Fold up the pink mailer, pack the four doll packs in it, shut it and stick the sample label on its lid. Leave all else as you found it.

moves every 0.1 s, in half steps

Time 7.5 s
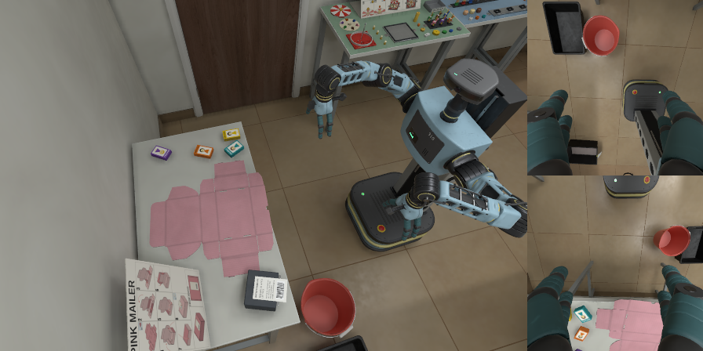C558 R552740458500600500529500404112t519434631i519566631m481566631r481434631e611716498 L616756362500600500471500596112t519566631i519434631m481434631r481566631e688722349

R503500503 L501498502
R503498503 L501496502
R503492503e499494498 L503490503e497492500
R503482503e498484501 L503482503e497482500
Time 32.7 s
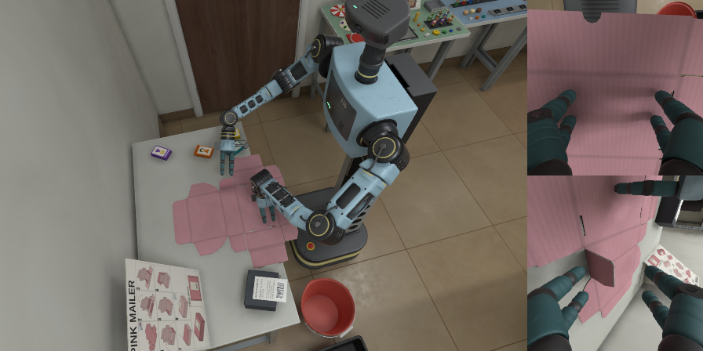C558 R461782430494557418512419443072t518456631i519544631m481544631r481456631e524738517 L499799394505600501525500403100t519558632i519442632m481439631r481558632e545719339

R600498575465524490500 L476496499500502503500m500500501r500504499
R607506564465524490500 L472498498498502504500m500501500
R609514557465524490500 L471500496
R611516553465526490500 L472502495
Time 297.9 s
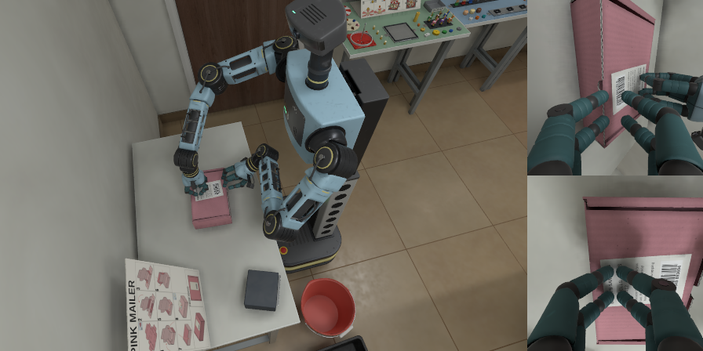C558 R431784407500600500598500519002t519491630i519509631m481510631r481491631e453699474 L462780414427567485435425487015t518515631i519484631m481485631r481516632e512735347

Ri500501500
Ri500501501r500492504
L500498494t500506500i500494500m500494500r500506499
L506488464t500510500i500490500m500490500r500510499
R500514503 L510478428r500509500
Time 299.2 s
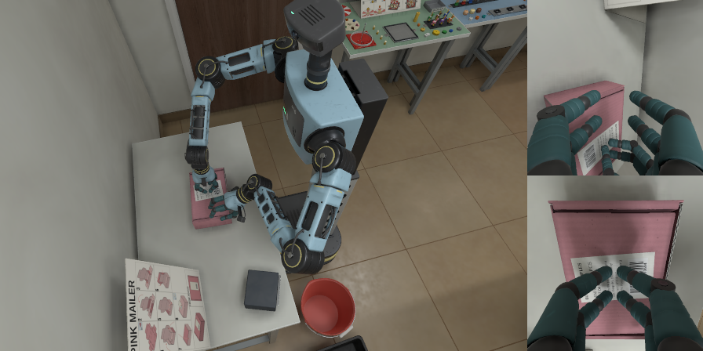C558 R441782409499600500598501518004t518490631i519510631m481510631r481489632e452696479 L454771374427567486434426487034t518525631i519474631m481475631r481525631e526716317

R505524503 L470492436
R503522503
R503514503
R503508503
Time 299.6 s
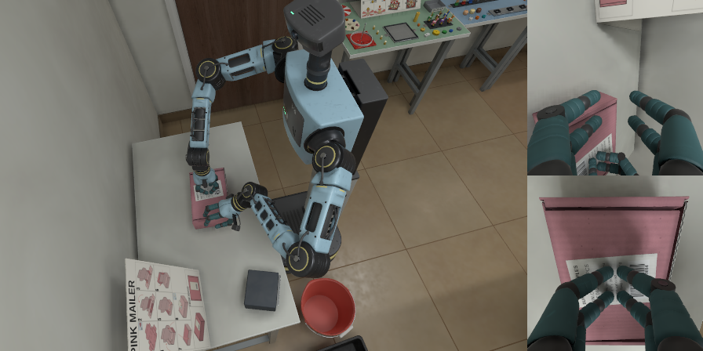C558 R441784409500600500598501518003t518491631i519510631m481510631r481491631e452697479 L451770368427567486434426487034t518525631i519474631m481475631r481525631e529711313

R503494503
R508480504t501499500r500499500
R536478509
R564486514
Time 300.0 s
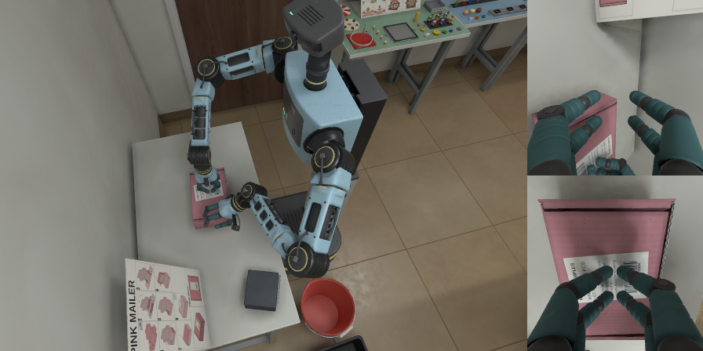C558 R445781410500600500598500518004t519490631i519510631m481510631r481490631e452696480 L451771368427567486434426487034t518525631i519474631m481475631r481525631e529712313

R557504515
R531516508
R508522504t499500500
R501522502
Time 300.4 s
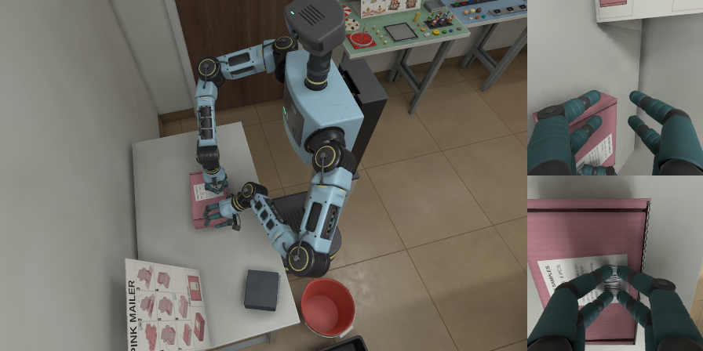C558 R450784411500600500598500518004t519490631i519510631m481510631r481490631e452697481 L451770368427567485434426487034t518525631i519474631m481475631r481525631e529712313

R500516500
Re501500492
hold
Rt500500501r500500501
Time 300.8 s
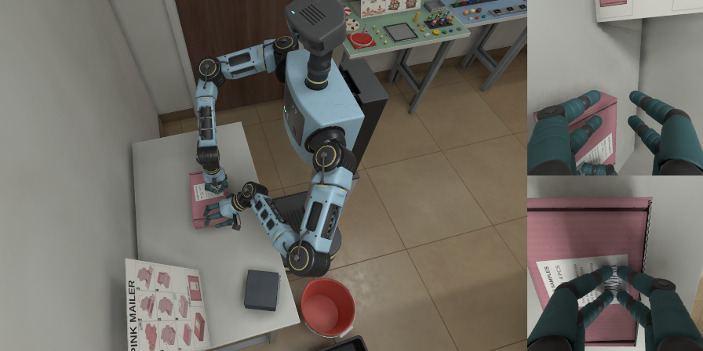C558 R450784411500600500598500518004t518490631i519510631m481509631r481490631e452697480 L451770368427567485434426487034t518525631i519474631m481475631r481525631e529712313

R501510502
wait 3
Ri500500499m500500499
Rr500499501 L501498502
hold
Rt500498501r500498501
